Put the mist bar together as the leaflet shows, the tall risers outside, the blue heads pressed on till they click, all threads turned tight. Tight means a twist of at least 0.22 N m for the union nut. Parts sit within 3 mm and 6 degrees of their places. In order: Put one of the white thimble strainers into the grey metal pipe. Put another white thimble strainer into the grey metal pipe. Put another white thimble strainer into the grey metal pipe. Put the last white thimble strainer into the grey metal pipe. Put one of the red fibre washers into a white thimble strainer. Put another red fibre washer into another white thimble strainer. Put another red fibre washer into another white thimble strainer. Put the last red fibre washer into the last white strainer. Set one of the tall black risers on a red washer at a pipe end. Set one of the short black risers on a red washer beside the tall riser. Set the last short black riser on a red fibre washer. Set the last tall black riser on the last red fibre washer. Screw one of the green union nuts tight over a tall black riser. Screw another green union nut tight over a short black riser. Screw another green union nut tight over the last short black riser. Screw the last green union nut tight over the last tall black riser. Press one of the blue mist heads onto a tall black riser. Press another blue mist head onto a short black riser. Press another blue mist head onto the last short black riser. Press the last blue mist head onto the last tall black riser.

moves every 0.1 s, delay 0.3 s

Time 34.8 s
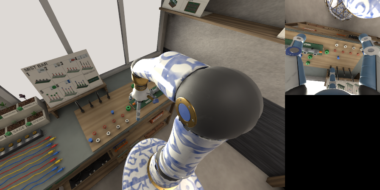C548 R499626348500600499406500467142t500418647i571541647m429541647e525528279

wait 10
R500501500t500506500i495497500m505497500
R500502500t500512500i490494500m510494500
R500502500t500511500i490494500m510494500
Rt500509499i491495499m509495499
Rt500506500i491495500m509495500
Rt500505500i490495500m510495500
Rt500506500i490494500m510494500
R500501500t500507500i490494500m510494500
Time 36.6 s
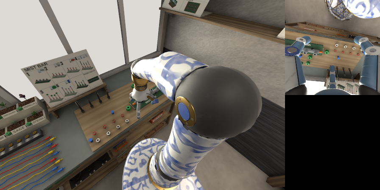C548 R499626348500600499406500467118t500432647i558533647m442533647e525528280

R500507500t500508500i490494500m510494500e500508500
R500516500t500508500i490494499m510494499e500517500
R500522500t500508500i490494495m510494495e500522500
R500523500t500508500i490494491m510494491e500522500
R500519500t500508500i489494487m511494487e500521499
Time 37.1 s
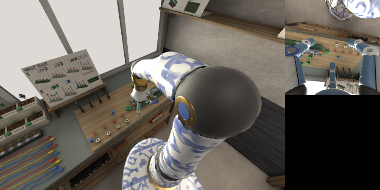C548 R499627348500600499406500467089t500443647i543525647m457525647e525529280

R500512500t500511496i490494491m510494491e500515499
Rt500512492i491495495m509495495
Rt500512488i497498498m503498498
Rt500511490i497498499m503498499
Rt500510494
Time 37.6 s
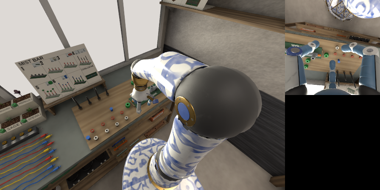C548 R499626348500600499406500467053t500457645i526515634m474515634e525528280

Rt500508497
Rt500498503i496498498m504498498
R495504499t500492503i499500500m501500500
R488509497t500499499
R478517495t500503496i503502500m497502500
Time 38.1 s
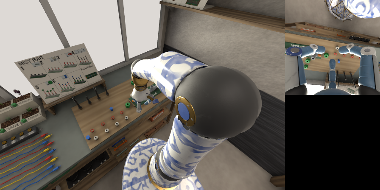C548 R499626348500600499406500467036t500473634i522513632m478513632e525528280

R469525493t500512493i493496495m507496495
R463530492500501501500t500500499i500500501m500500501
R460532492t500501501i500500501m500500501
R459532491i504502503m496502503
R458532491i502501501m498501501
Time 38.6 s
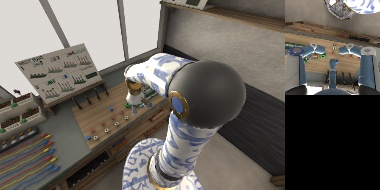C548 R488635346500600499406500467030t500475630i519511630m481511630e521529287

R458532491
R459532491501501502500t500501500
R459532491
R458532491
R459532492
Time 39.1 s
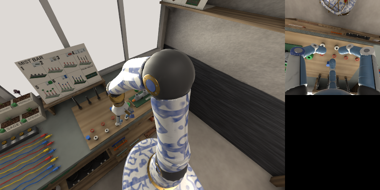C548 R467652341500600499405500468035t500474632i522513633m478513633e509534303

R461531492
R467525493
R476518495500501501500
R487510498
R495504499
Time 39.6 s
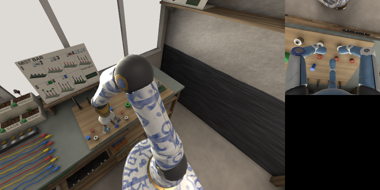C548 R446669336500600499405499468034t500475632i522513633m478513633e491544312

hold
hold
R500503500
R499507499
R499511499
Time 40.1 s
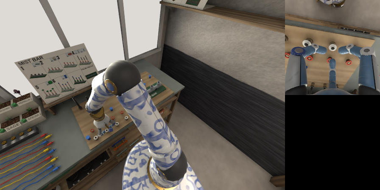C548 R441672335499600499405499469034t500475632i522513633m478513633e488546313

R500513499
R501512500
R501509500t500503500i498499500m502499500
R500506500t500508500i493496500m507496500
R500503500t500501500i499499500m501499500
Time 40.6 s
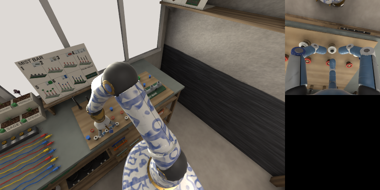C548 R441677335499600499405499469034t500475632i522513633m478513633e485549315

R500501500t500501499i497498498m503498498
Rt500502500i497498500m503498500
hold
Rt500504501i497498501m503498501
Rt500504500i496498500m504498500
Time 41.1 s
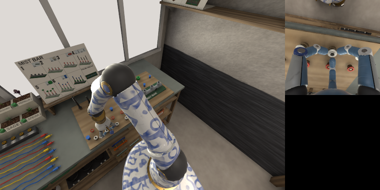C548 R441680335499600499405499469026t500479632i518510632m482510632e484550316

Rt500500499i499499499m501499499
Rt500501499i497498498m503498498
hold
R500499500t500501499i498499499m502499499
R500491500
R501482502
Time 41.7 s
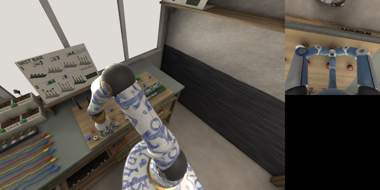C548 R441680335499600499405499469018t500482632i514508632m486508632e484550316

R506480508i499499499m501499499
R512483516500501500500
R520484527500502500500
R526483535500503499500
R530484540500503499500
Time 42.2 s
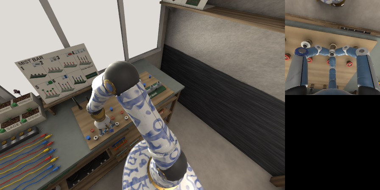C548 R443672338499600500405499470018t500482632i514508632m486508632e490546315

R531485541500503500500
R531486541500503500500
R531486541500503500500e515499509
R531487542500503499500
R531488541500503499500
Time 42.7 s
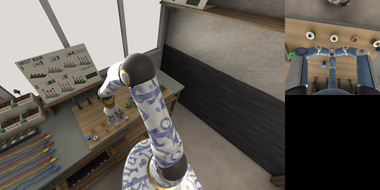C548 R458664358498600499403498475018t500482632i514508632m486508632e502544319

R531489541500504499500
R531489542500504500500
R531489542500503500500
R532491542501503500500
R530493540501503500500
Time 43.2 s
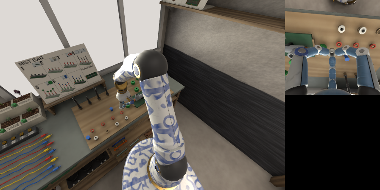C548 R473658378499600499402499480018t500482632i514508632m486508632e509545326

R528496537501503500500
R521500528
R514503518500501499500
R506503509500501499500
hold
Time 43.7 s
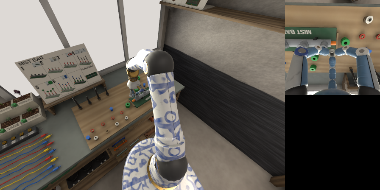C548 R489655400498600499401498485018t500482632i514508632m486508632e515551334

R500500500
R500500499501500500500
hold
hold
hold
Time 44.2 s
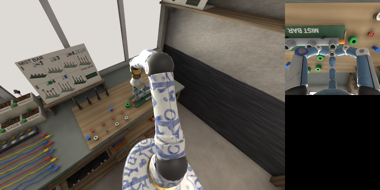C548 R490656402499600499401499486018t500482632i514508632m486508632e515553336

R499502501
R498504501
R497505501
R498504501
R498505501
R499506501
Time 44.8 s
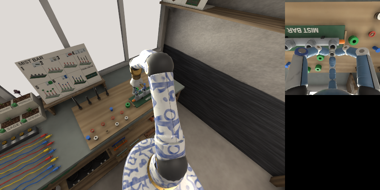C548 R490657402499600499401499486018t500482632i514508632m486508632e515553337

R500506500
R500505500
R500505500
R500506500
R500506499
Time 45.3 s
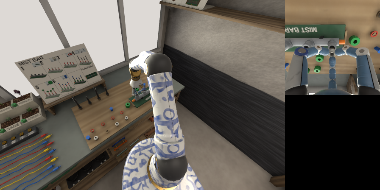C548 R489660403499600499401499486018t500482632i514508632m486508632e514555338

R500505500
R500505500
R500505500
R500505500
R500504500
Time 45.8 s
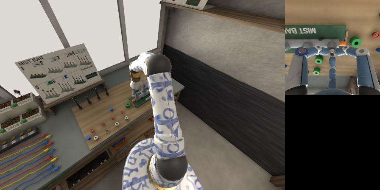C548 R489663403499600499401499486018t500482632i514508632m486508632e514556339

R500503500
R500502499
R500502500
R500502500
R500502500
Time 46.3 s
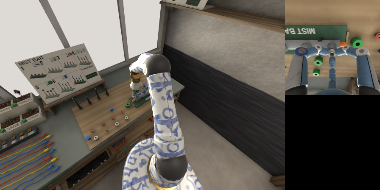C548 R489665403499600499401499486018t500482632i514508632m486508632e514557340

R500500500
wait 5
R500499500i500499500m500499500
hold
Rt500499500i501500500m499500500
R500498500
R500492500t500499500i501501500m499501500
R500487498t500498500i502501500m498501500
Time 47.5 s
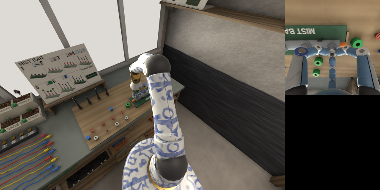C548 R489666403499600500401499486018t500482632i514508632m486508632e514557340

R496488491500499500500t500494500i506504500m494504500
R490493483500498500500i506504501m494504501
R482500471499497500500t500496501
R476504461499497500500m497502501
R473507455500496500500
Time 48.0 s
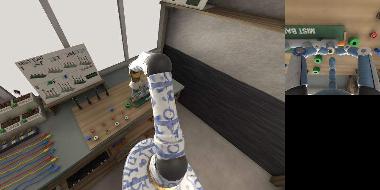C548 R487661399499600500401499485029t500476632i519511632m481511632e514553336

R473509454500496500500
R473510454499496500500
R473510454499496500500
R473511454499496500500
R473511454500496501500
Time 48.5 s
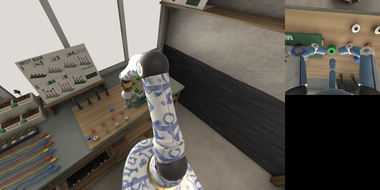C548 R474665377499600500402499478034t500475633i521512633m478513633e508547327

R473511455500496501500
R475510458499496500500
R480509467499496500500
R486506477
R493503488
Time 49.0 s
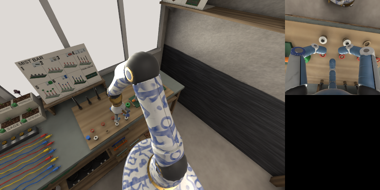C548 R460671353499600500404499471034t500475633i521512633m478513633e499544319

hold
hold
hold
hold
R500504500
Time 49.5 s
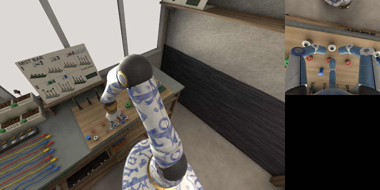C548 R456673347499600499405499469034t500475633i521512633m478513633e497545318

R499508501
R499512501
R500513501
R500511500
R500509500t500504500i498499500m503499500
R500506500t500506500i493496500m508496500
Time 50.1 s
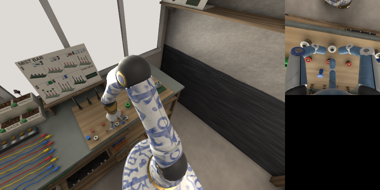C548 R456676347499600499405499469034t500475633i521512633m478513633e494547320

R500504500t500506500i496497500m509495500
Rt500504500i496497500m505497500
Rt500503500i495497500m504497500
Rt500499499i499500499m501499499
Rt500500499i498499498m503498498
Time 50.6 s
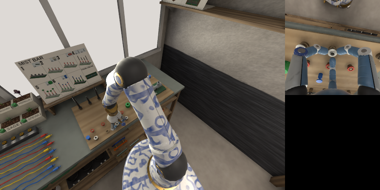C548 R456680347499600499405499469021t500481633i517509633m485509633e493549322

hold
Rt500503499i497498499m504498498
Rm503498499
hold
R500499500t500502499
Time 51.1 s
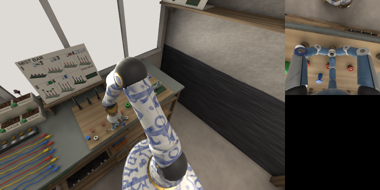C548 R456680347499600499405499469018t500481632i515509632m487508632e493549322

R500491500
R501482501
R505476506
R511475514
R518476525500502500500
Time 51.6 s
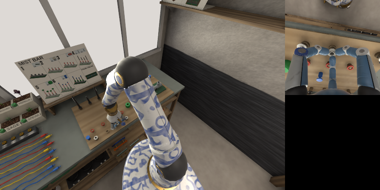C548 R456676347499600499405499469017t500481632i514508632m488507633e495547320

R525478534500503500500
R528481539500503499500
R530483541500503499500
R531486542500503500500
R532487543500503500500i499498499m501498499
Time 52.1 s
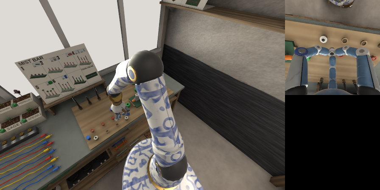C548 R466664361499600499404499473017t500481632i514508632m488507633e505543320

R531489543500503499500
R531490543500503499500
R532491543500503500500
R532492543501504500500
R532493543501504500500
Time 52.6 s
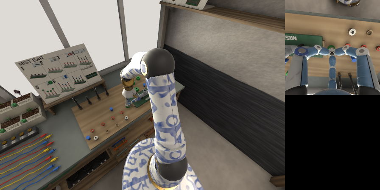C548 R482658384499600498403499478017t500481632i514508632m488507632e514545327

R531495543500503500500
R530497541500503500500
R528500538501503499500
R521503529
R514506519501502500500
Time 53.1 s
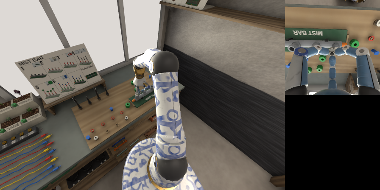C548 R499655406498600498401498484017t500481632i514508632m488507632e520554338

R506504509501501500500
R502501503
hold
hold
hold
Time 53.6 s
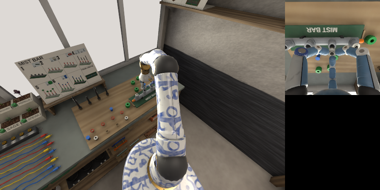C548 R505656415499600499401499486017t500481632i514508632m488507632e522560343

R499502500
R499505501
R499506501
R499506500
R499505500
R499505500
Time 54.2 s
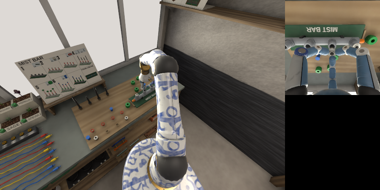C548 R505658415499600499401499486017t500481632i514508632m488507632e522560344

R500506500
R500506500
R500505500
R500505500
R500506500
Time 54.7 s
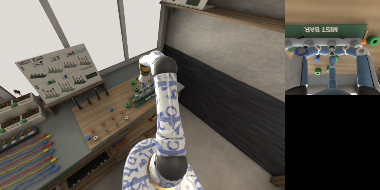C548 R505661415499600499401499486017t500481632i514508632m488507632e522562345

R500506500
R500505500
R500505500
R500504500
R500503500
